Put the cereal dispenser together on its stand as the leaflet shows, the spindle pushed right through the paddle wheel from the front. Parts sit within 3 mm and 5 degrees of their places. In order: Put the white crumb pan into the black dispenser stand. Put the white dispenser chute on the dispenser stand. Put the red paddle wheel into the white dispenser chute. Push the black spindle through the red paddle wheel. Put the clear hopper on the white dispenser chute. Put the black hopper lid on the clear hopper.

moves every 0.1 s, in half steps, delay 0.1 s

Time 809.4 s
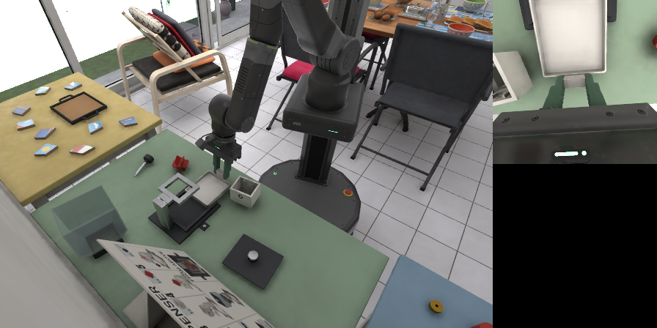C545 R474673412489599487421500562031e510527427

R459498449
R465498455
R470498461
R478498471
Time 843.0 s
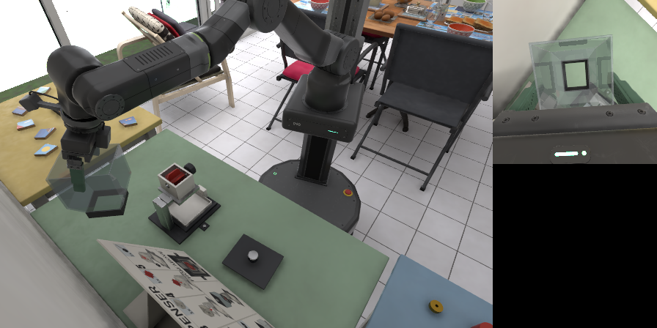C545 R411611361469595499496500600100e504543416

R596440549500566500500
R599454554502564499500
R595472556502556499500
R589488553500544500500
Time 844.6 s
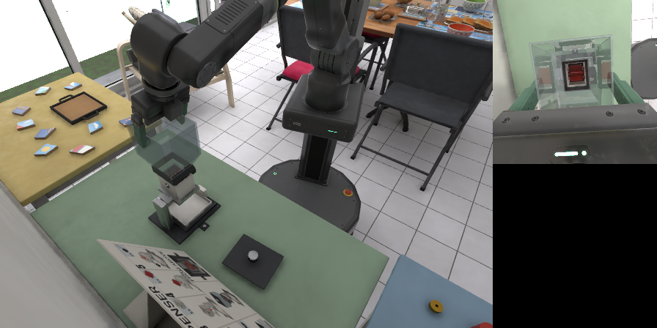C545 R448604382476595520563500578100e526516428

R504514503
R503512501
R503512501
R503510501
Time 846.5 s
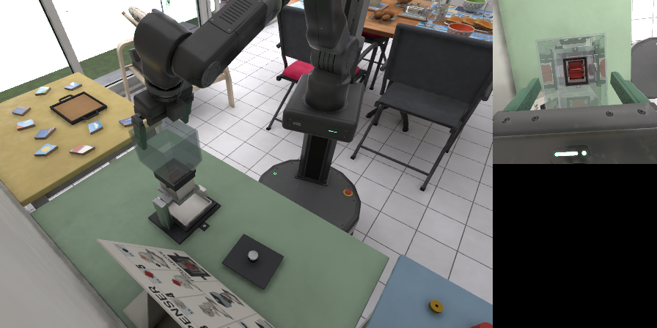C545 R450602380476595520563500578110e528515428

R548460484499490498500
R567480478498482496500
R583506469497466495500
R592528460495452491500
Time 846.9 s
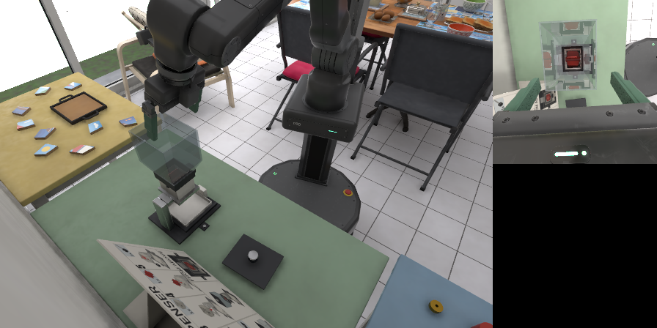C545 R460593376475595517556500583110e535511431

R591548454494442489500
R584562453496438488500
R574572452498436488500
R567580451500434487500
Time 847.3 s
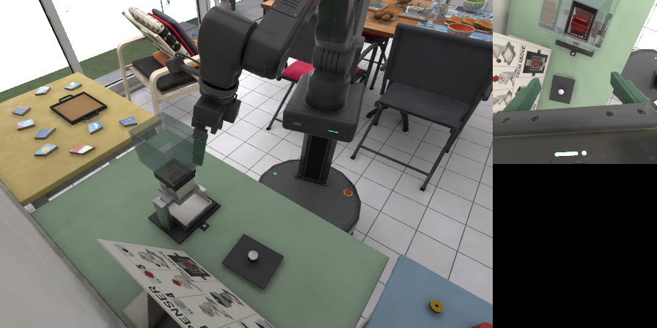C545 R478603367478597505519500598110e542509432

R561586452500434487500
R554588453501436486500
R546592455502436487500
R539596454503434489500
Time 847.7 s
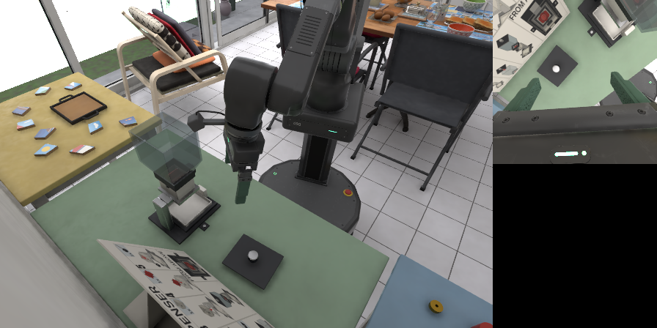C545 R491621356487599497472499596110e543514423

R532598458506434490500
R527598461508438489500
R520596465507446492500
R514590470503458494500
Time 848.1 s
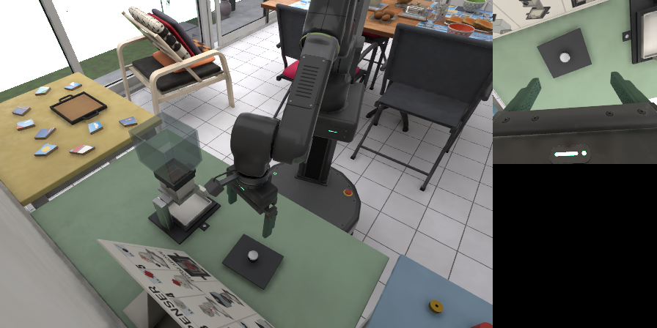C545 R498642347497600498431499572110e540526409

R508578480503474496500
R505564488502486499500
R504544495500494500500
R502528499
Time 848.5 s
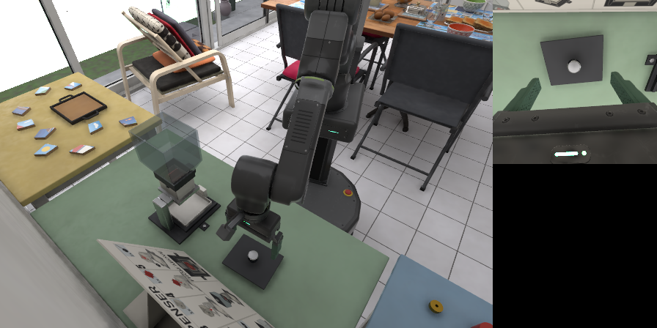C545 R500659342500600500416500555110e538538399

R501512502
hold
hold
hold
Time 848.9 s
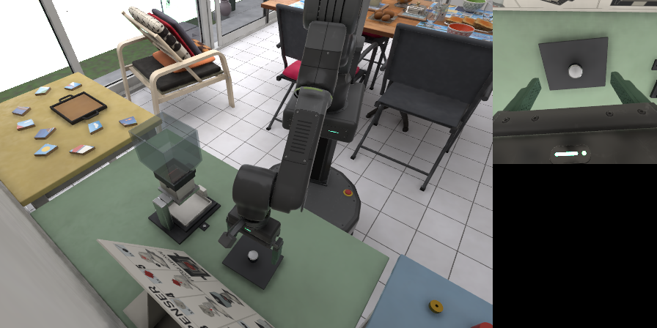C545 R501663342500600500416500554110e538540397

R499508503500500500460
R498520501500500500460
R498534501500500500460
R500540500500500500460
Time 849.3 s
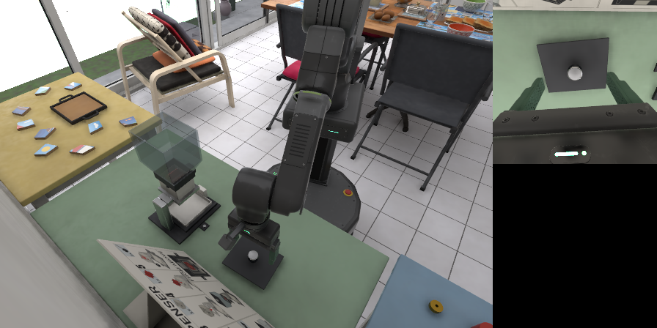C545 R500667341500600500416500554087e537542396

R501536502500500500480
R501528502
R501522502
R501518502
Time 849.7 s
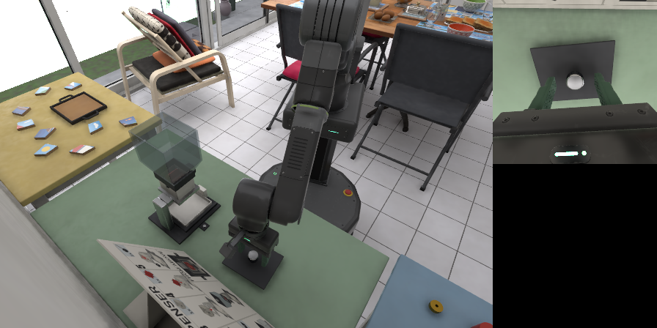C545 R500674342500600501416500554056e536546393

R500510500
R501502502
hold
R501498502
R501498502498500501460
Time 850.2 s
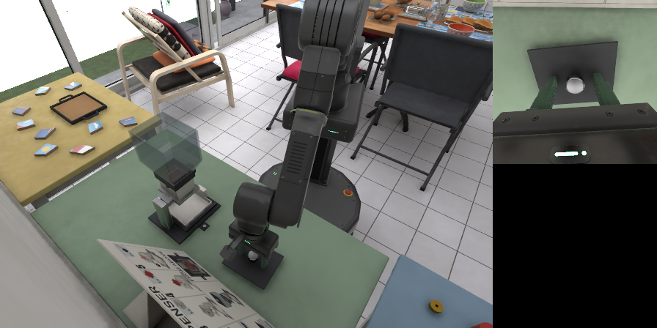C545 R500676342500600500416500554056e536548393

R501498502498500501460
R501498502500500500460
hold
hold
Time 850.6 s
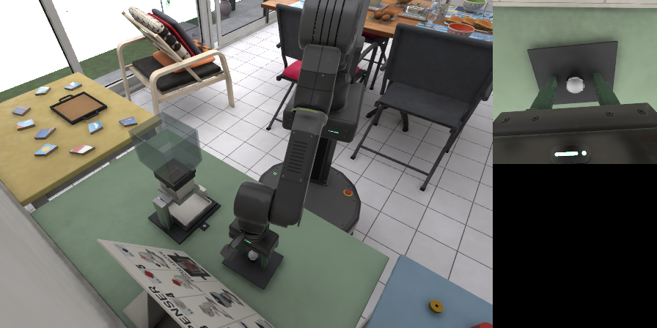C545 R500676342500600500416500554056e536548393

R501498502500500500463
hold
hold
R500496500
R500486500
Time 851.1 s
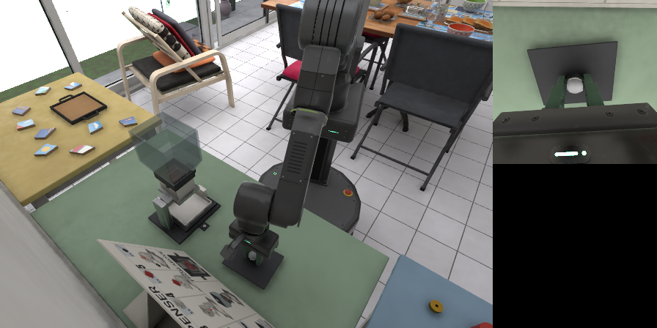C545 R500676342500600500416500554027e536548393

R501472502
R501450502
R501430502
R501410502
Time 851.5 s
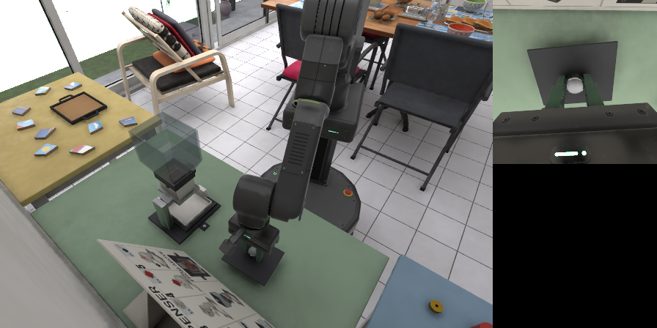C545 R500669341500600500416500554027e536544395

R499394503
R497384504500502500500
R494380506
R491378509500504500500
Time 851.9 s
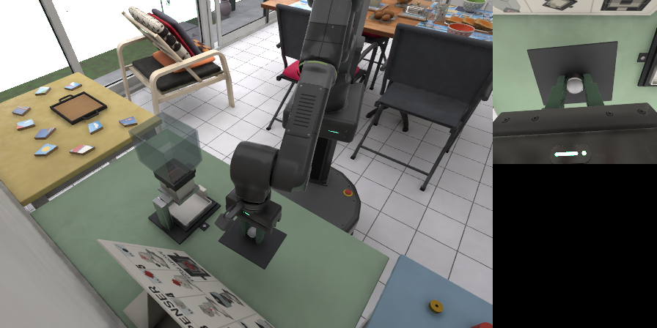C545 R500646342500600500416500555027e539532403

R486378512500504500500
R480380517502504499500
R472384524502504499500
R463388529500504500500
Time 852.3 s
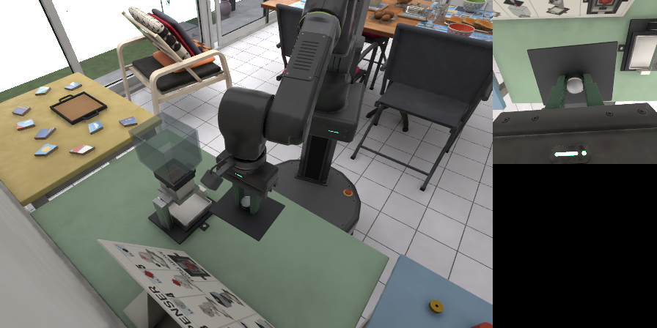C545 R496621345500600500418500557027e541521413

R457392534500504500500
R446402544
R437410552500504500500
R429424558500504500500
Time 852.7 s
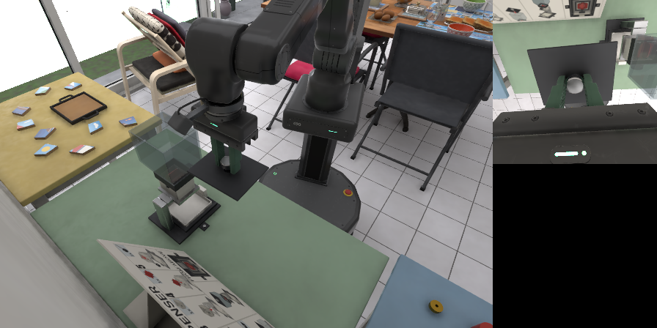C545 R486599353500600500419500559027e539514423

R421438564500504500500
R414456568
R410470570501504502500
R413488571
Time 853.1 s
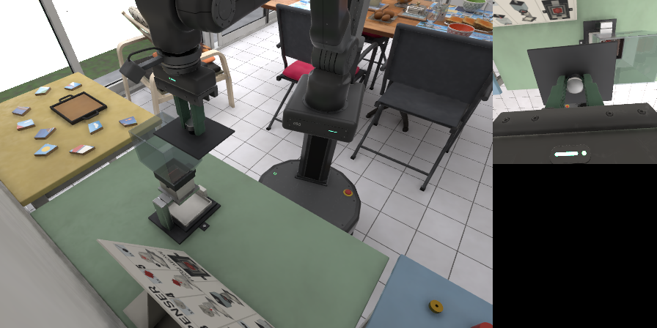C545 R468587366501600500421501561027e533512431

R421502564
R436512554
R452520541
R471522527
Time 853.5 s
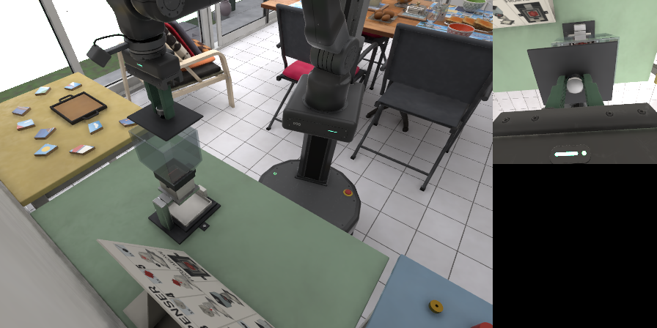C545 R452588379500600500422500562027e525513434

R486520512
R497510504
hold
R504498503
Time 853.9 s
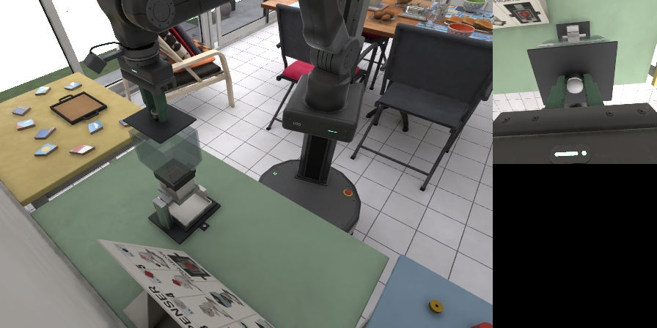C545 R449592381500600500422500562027e523515434

hold
hold
R503506501
R503514501499500498500
R503516501
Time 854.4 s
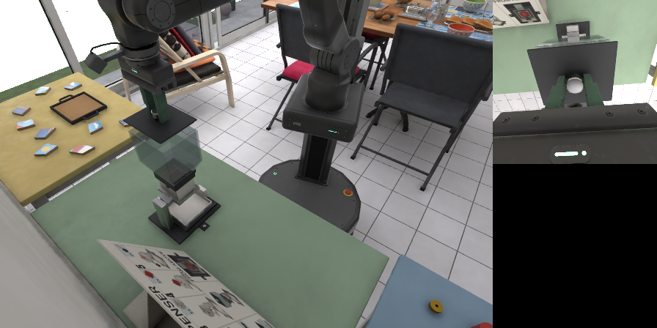C545 R449593381500600500422500562027e523515434

R502514504
R504514503
R503512501
R503512501
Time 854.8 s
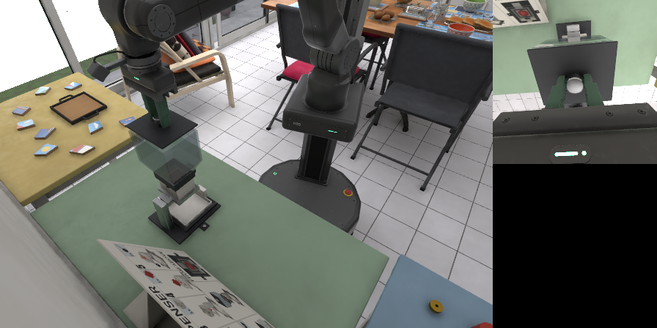C545 R449597381501600500422501562027e522515434

R503510501
R503506501
hold
hold
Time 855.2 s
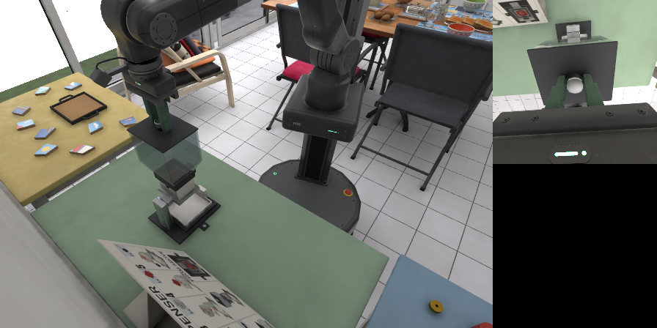C545 R449599381500600500422500562027e521516434

R503500501500500500515
hold
hold
hold
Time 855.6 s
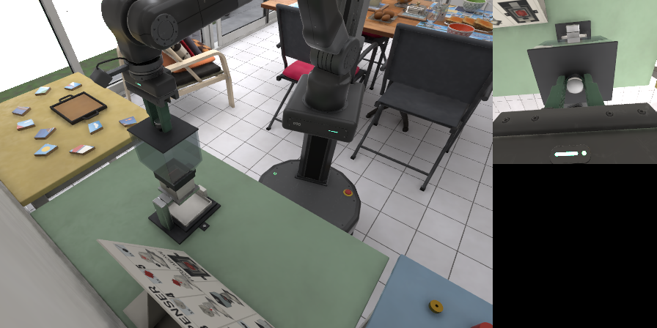C545 R449599381500600500422500562039e521516433

hold
hold
R504486503500500500540
R504472503500500500540
R504454503500500500540
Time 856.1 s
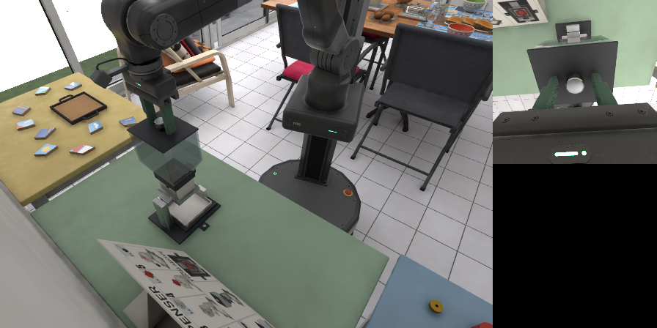C545 R449599381500600500422500562063e522516434

R505444504500500500528
R515438515
R529440525
R548450543
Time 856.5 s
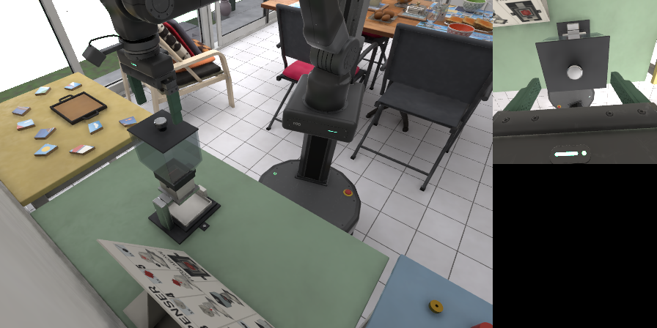C545 R450588382500600500422500562110e524513436

R560460554
R569466561
R569470561
R560476554
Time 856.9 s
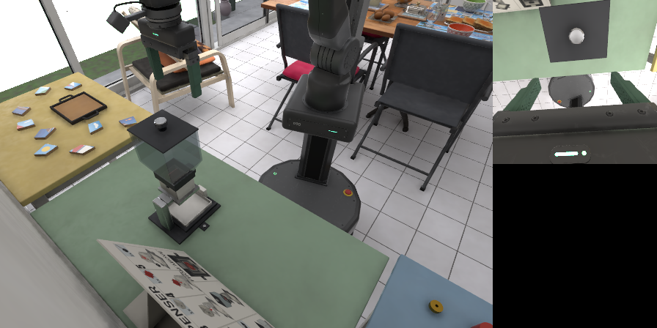C545 R461579393500600500422500562110e535504447

R548480543
R534484530
R522490520
R513494511
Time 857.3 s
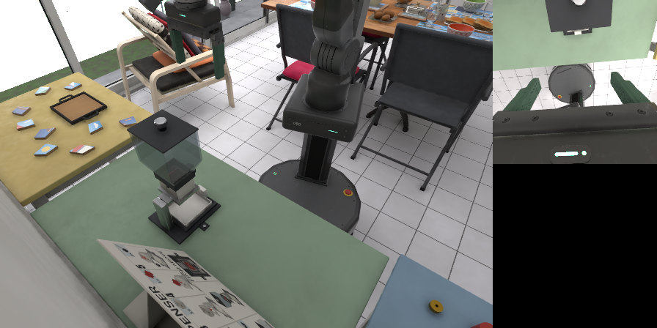C545 R472575402500600500422500562110e544498457

hold
hold
hold
hold
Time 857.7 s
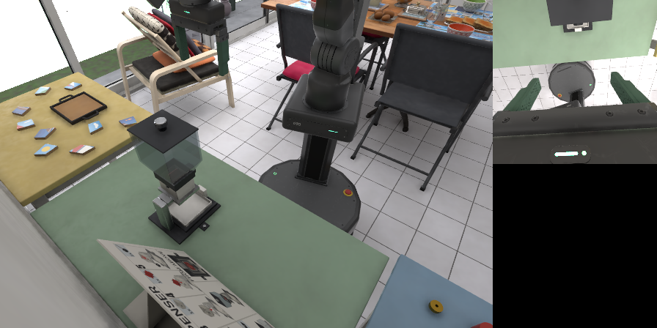C545 R473574403500600500422500562110e545498458

hold
hold
hold
hold
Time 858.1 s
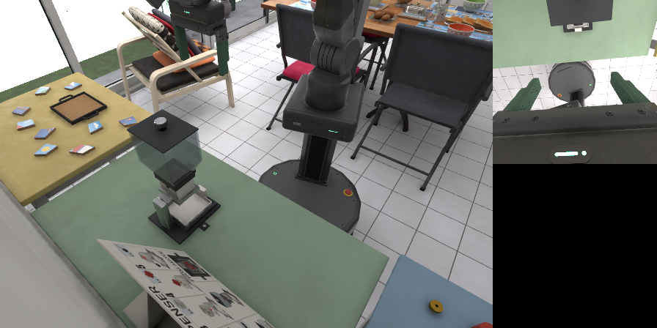C545 R473574403501600500422500562110e545498458

hold
hold
hold
hold
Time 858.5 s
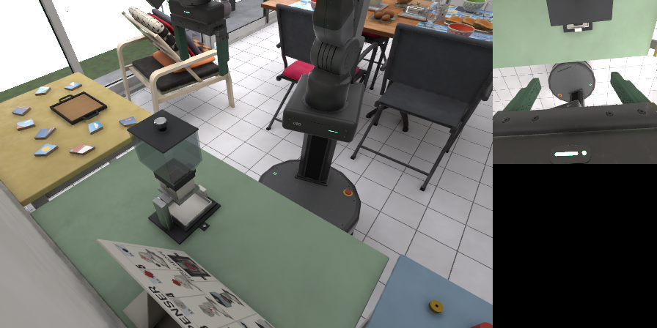C545 R473574403501600500422500562110e545498458

done
